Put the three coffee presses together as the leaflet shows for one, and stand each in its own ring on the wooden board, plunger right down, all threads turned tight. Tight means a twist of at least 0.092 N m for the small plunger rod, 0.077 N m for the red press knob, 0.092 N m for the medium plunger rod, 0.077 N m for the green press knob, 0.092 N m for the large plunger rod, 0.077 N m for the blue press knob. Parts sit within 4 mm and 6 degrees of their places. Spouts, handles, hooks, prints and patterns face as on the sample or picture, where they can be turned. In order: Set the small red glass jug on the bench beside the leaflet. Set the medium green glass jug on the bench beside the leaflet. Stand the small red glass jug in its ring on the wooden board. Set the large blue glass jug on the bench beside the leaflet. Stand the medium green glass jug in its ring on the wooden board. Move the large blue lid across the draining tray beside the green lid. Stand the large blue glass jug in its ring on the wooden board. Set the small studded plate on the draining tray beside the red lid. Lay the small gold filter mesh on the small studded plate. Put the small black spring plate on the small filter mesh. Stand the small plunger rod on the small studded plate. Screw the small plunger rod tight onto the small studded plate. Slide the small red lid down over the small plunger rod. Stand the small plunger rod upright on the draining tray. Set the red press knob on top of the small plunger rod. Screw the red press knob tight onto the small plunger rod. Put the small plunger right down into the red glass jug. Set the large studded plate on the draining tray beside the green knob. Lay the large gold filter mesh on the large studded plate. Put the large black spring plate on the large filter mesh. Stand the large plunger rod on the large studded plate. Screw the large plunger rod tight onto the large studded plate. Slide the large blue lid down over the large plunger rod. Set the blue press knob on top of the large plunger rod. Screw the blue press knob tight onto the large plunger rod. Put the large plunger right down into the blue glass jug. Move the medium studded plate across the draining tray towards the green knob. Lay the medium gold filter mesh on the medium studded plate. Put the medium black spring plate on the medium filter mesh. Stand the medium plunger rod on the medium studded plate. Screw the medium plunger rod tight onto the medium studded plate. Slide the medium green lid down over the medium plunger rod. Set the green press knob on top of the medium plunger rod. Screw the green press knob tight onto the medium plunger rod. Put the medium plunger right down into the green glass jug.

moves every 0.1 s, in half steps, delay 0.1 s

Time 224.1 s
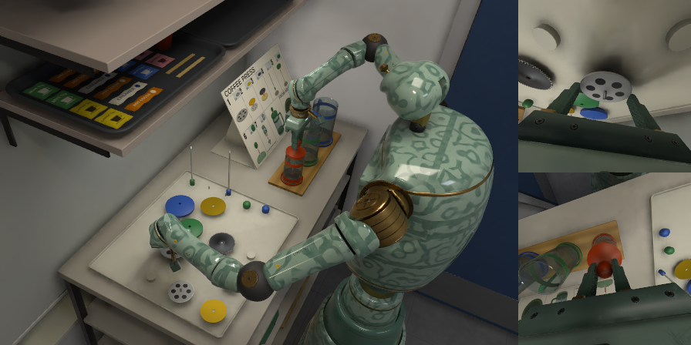C543 R545758563503600497450499413031e601681601 L452791474497587550400500493085e513736405

R500500500 L567482539
R502488499 L586496547
R502478499 L595504553
R499468496498498501500 L597506556500498500500
R497462490500494503540 L597506556
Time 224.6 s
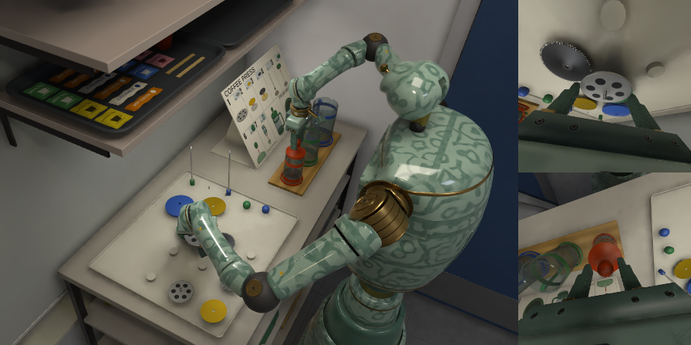C543 R545757563503600497450499413046e602681601 L472789485496587549400500492085e516739399

R487474474499482508540 L597508556502498499500
R479496458500468516540 L597508556
R470520442497454522525 L596510554
R464534432497448525500 L588510550500500500500
R462540426495444527500 L568520538
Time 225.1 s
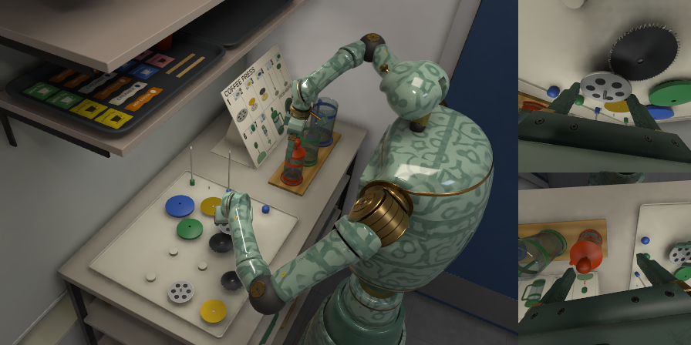C543 R540755553491599495476493403110e599681600 L497791500495587550401500490085e520745402

R462540423495442527500 L545526525
R464540422495444529500 L524530511502500499500
R465540423495444529500 L508528504
R465540423495442529500 L502520499
R465540423497442528500 L499510498
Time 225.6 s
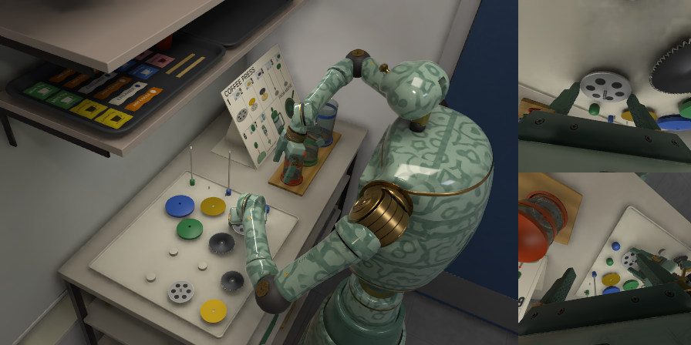C543 R530766533473595483529491405110e590694597 L505798504495587550401500490085e524751406

R466538425497446528500 L499504498
R470534429495450527500
R476526447498462520500
R484518467497474512500
R492508483498486507500
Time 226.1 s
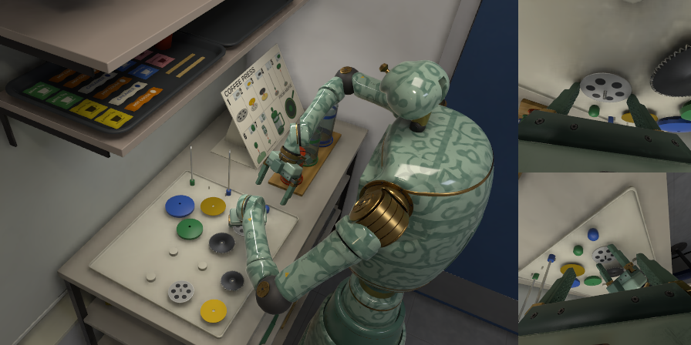C543 R522774517465588467567499426110e584708591 L505798504495586550401501490085e524751406

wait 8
R500500500
hold
L499502498
L499502498498500501514
hold
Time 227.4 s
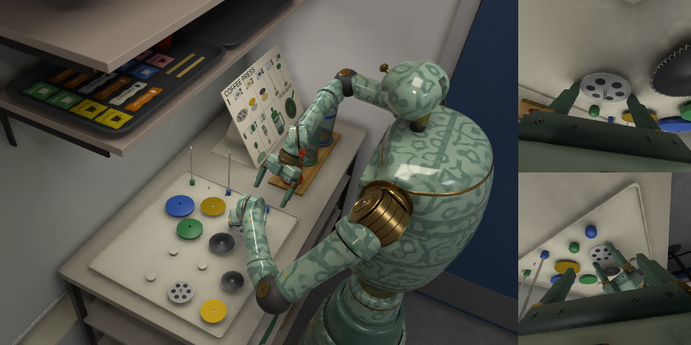C543 R522775515464587465570500428110e583709590 L505798504495586550401501490085e524751406

L503502500
hold
L503500500
L502494499
L502484496
